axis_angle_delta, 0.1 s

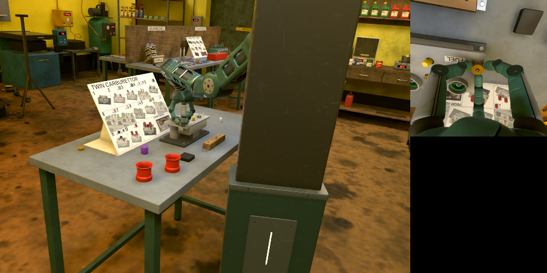R 459 336 109, 0 0 -100, -72 70 0, 26, tips 0 -23 152, 18 11 152, -17 10 151. Base. Camera -865 132 545, 94 7 -35, 10 -99 7

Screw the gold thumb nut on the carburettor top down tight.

position: 0.1 -0.1 0.0; rotation: 0.00 0.00 1.00 28.5; gripper: 2.5; thumb: 0.0 0.1 0.0; index: 0.0 0.0 0.0; middle: 0.0 0.1 0.0
base: 0.0 0.0 0.0
